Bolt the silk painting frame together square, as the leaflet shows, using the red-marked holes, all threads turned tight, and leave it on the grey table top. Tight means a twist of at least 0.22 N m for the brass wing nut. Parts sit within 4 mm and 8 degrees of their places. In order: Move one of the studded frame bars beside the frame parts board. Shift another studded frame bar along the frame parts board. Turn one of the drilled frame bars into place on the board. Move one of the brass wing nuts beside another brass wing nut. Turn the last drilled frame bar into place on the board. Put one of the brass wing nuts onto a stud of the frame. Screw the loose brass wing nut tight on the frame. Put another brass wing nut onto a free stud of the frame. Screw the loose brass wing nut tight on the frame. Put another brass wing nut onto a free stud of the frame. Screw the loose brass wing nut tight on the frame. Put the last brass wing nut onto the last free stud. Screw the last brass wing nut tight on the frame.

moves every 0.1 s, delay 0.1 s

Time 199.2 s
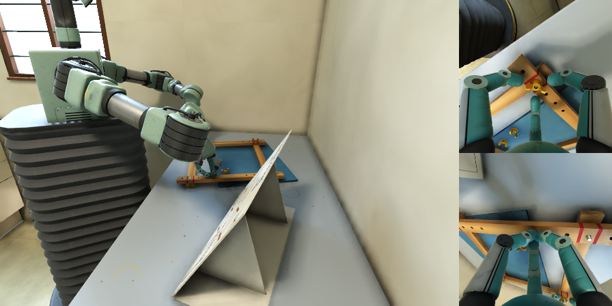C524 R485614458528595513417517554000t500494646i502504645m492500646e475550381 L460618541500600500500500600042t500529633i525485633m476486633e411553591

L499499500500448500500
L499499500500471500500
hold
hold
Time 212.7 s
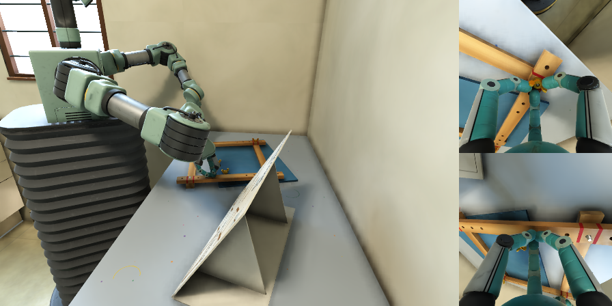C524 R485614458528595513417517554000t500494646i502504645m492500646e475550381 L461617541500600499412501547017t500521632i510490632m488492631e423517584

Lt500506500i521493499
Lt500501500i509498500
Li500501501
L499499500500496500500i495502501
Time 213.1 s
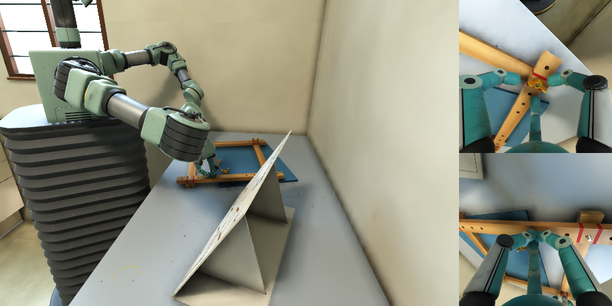C524 R485614458528595513417517554000t500494646i502504645m492500646e475550381 L461617541500600499412501547045t500529633i530483632m476485632e423517584

L499500501500476500500
L499501502500453500500
L499501502500436500500
L499501502500428500500
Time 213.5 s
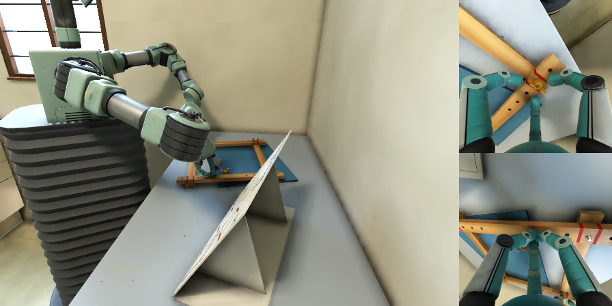C524 R485614458528595513417517554000t500494646i502504645m492500646e475550381 L461617541500600500402500517042t500529633i525485632m476485632e422518584

L498500501500426500500
L497500501500425500500
L497499501500425500500
L497500501500424500500
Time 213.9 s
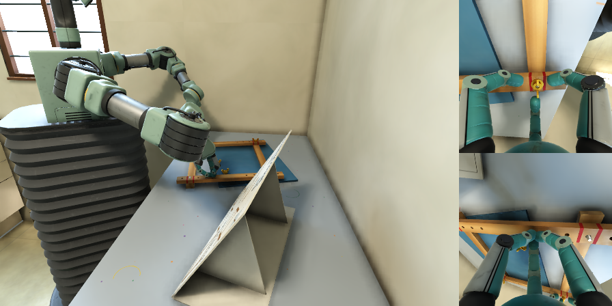C524 R485614458528595513417517554000t500494646i502504645m492500646e475550381 L460618542500600500421500438042t500529633i525485632m476485632e421522587

L498499500501424500500
L498500500500424500500
L498499499500425500500
L498500499500429500500
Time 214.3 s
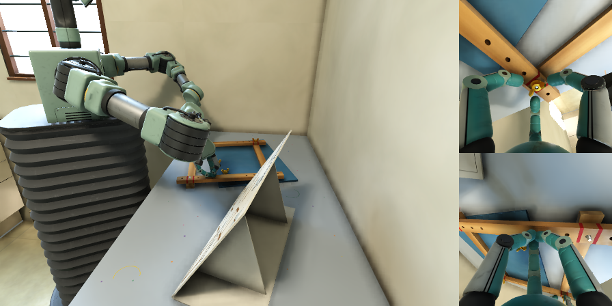C524 R485614458528595513417517554000t500494646i502504645m492500646e475550381 L460618542500600500507500400042t500529633i525485632m476485632e418529589

L498499499500448500500
L499499500
hold
hold
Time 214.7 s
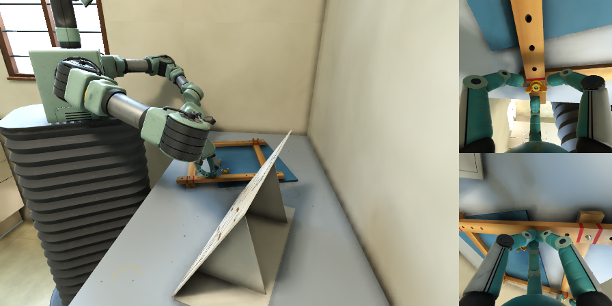C524 R485614458528595513417517554000t500494646i502504645m492500646e475550381 L460618542499600500549500413042t500529633i525485632m476485632e417532590

hold
hold
Lt500494499i496503500m504503500
hold
Lt500495500
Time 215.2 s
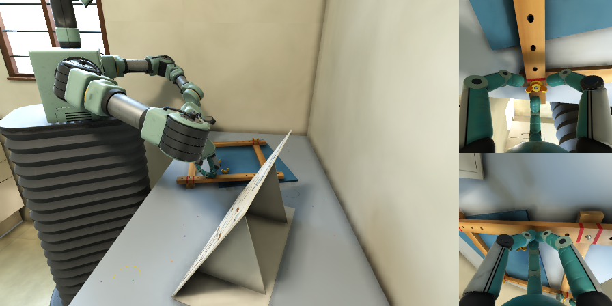C524 R485614458528595513417517554000t500494646i502504645m492500646e475550381 L460618542499600500550500413038t500526633i524486632m477486632e417532590

Lt500497500i496502500m504502500
Li496502500m504502500
Lt500498500i496502500m504502500
Lt500497500i496502500m504502500
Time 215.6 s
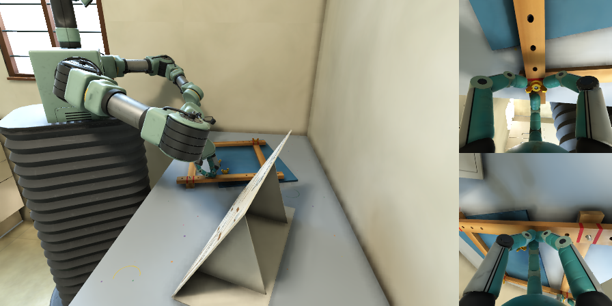C524 R485614458528595513417517554000t500494646i502504645m492500646e475550381 L460618542499600500550500413028t500522632i519489632m482489632e417532590

Lt500497500i496502500m504503500
Lt500496500i496502500m504503500
Lt500496500i496503500m504503500
Lt500501500i496503500m504502500
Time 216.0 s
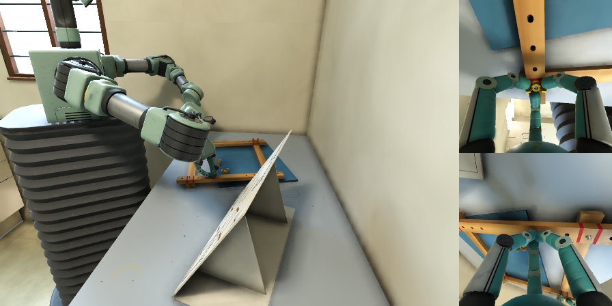C524 R485614458528595513417517554000t500494646i502504645m492500646e475550381 L460618542499600500550500413019t500519633i515491632m486492632e417532590

Li496503500m504502500
Li496502500m500499500
Lt500494497i493503495m507504495
Lt500487493i486507489m514508489
Lt500484490i481510482m519511483
